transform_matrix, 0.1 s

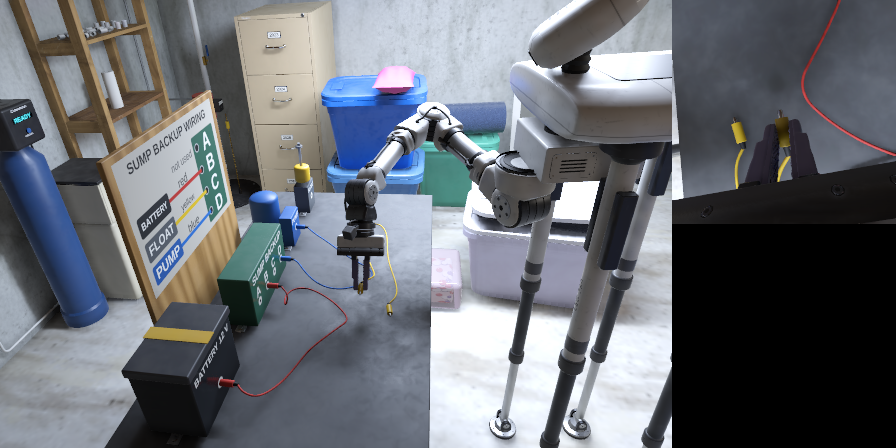R 627 89 70, 5 46 -88, 99 -11 0, 12. Base. Camera 618 986 776, 5 -86 -51, -100 -2 -7
matrix: 0.096 0.994 0.054 0.627 0.878 -0.110 0.465 0.089 0.468 0.002 -0.884 0.070; gripper: 0.012
base: 0.000 0.000 0.000

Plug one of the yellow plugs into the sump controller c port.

matrix: 0.353 0.916 0.189 0.657 0.810 -0.401 0.428 0.070 0.468 0.002 -0.884 0.082; gripper: 0.000
